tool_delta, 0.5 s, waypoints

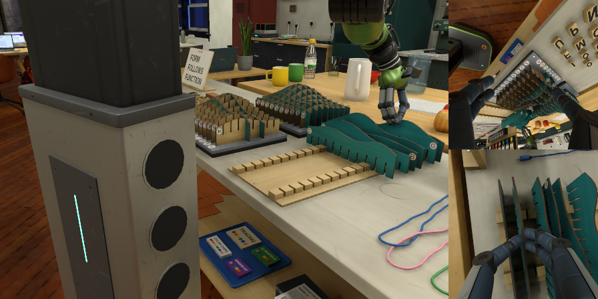R 481 284 956, 4 92 -40, -88 -16 -44, 0, tips 0 -8 145, 12 8 147, -12 8 147. L -250 171 1136, 43 90 3, 35 -20 91, 94, tips 0 56 146, 12 -55 147, -12 -55 146. Base. Camera 381, 0 36 93, 100 1 0

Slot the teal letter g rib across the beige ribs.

R511505473499500500500t500526484i500478488m500479488 L499500500500500500501t500500500i500500500m500500500 B500500500
